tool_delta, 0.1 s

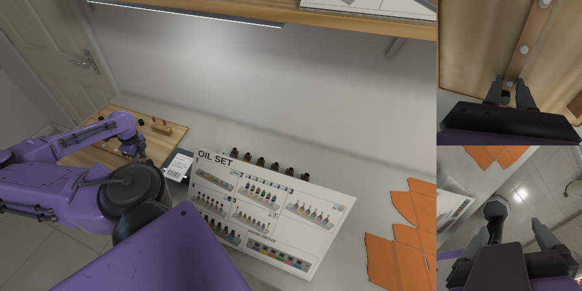R 376 296 -144, 0 100 0, 60 0 -80, 94. L -328 643 465, 0 100 0, 22 0 98, 30. Base. Head 53 50. Camera 1538, 0 77 64, 100 0 0

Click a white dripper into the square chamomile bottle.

L500500499500500500470 B500500500 E500500
